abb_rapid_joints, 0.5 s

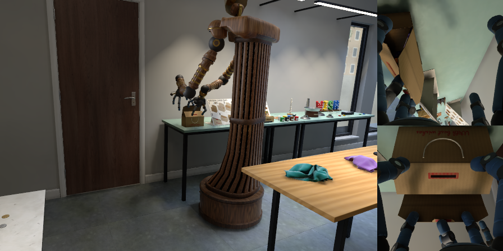R joints 30 51 -124 116 9 -105 79, 493 -49 173, 56 -26 -79, 80 40 44, 139, tips 0 -79 179, 80 0 179, 0 79 179, -79 0 179. L joints 32 26 -64 99 37 -89 -121, 641 -26 224, 12 -38 -92, 95 31 0, 195, tips 0 110 179, 110 0 179, -1 -112 178, -110 0 179. Torso joints 561. Base. Camera -1118 2056 557, 61 -76 -20, -77 -63 3
T_ROB_R: MoveAbsJ [30.4,50.9,-124.4,115.9,9.0,-105.3,78.9], vmax, fine, tool0;
T_ROB_R: g_MoveTo 138.8;
T_ROB_R: Set_thumb [0.0,-79.4,178.6];
T_ROB_R: Set_index [79.6,0.0,179.0];
T_ROB_R: Set_middle [0.5,79.0,178.8];
T_ROB_R: Set_ring [-79.0,-0.2,178.5];
T_ROB_L: MoveAbsJ [31.6,25.8,-64.2,99.4,37.1,-89.5,-121.1], vmax, fine, tool0;
T_ROB_L: g_MoveTo 195.4;
T_ROB_L: Set_thumb [0.0,109.7,178.9];
T_ROB_L: Set_index [109.8,0.0,178.8];
T_ROB_L: Set_middle [-0.6,-112.4,178.0];
T_ROB_L: Set_ring [-109.8,0.0,178.8];
Set_torso [560.9];
Set_base [0.0,0.0,0.0];

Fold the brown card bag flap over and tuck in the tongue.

T_ROB_R: MoveAbsJ [30.2,50.4,-124.7,115.9,8.6,-105.8,79.3], vmax, fine, tool0;
T_ROB_R: g_MoveTo 140.0;
T_ROB_R: Set_thumb [0.0,-78.6,178.5];
T_ROB_R: Set_index [79.9,0.0,179.0];
T_ROB_R: Set_middle [-1.0,80.3,178.7];
T_ROB_R: Set_ring [-80.1,0.8,179.3];
T_ROB_L: MoveAbsJ [34.1,23.1,-65.7,101.1,34.2,-87.7,-123.2], vmax, fine, tool0;
T_ROB_L: Set_thumb [0.0,109.8,178.8];
T_ROB_L: Set_index [109.9,0.0,178.8];
T_ROB_L: Set_middle [2.5,-110.8,178.4];
T_ROB_L: Set_ring [-109.9,0.0,178.8];
